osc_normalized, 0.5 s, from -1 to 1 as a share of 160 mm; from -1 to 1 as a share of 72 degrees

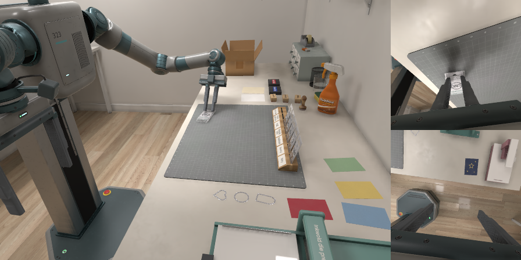R 366 -506 242, 0 0 -100, 0 -100 0, 128. L 548 322 25, -9 -55 -83, 99 -16 0, 28. Base. Camera 773 -828 564, -22 84 -49, 97 22 -7

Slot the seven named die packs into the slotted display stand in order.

[0.000, 0.000, 0.000, 0.000, 0.000, 0.000, -1.00, 0.011, 0.056, 0.056, 0.000, 0.000, 0.000, 0.00, 0.000, 0.000, 0.000]
